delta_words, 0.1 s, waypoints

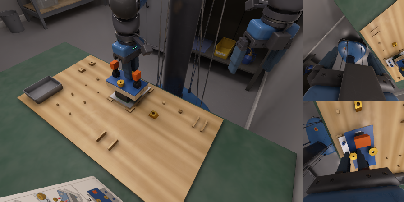R -64 372 466, 0 100 0, -62 0 -78, 24. L 284 279 384, 0 100 0, -100 0 -10, 94. Base. Camera 481, 1 74 67, 100 -2 0

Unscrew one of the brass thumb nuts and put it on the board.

R right 0 ccw 13 close 24 L right 0 B500499501
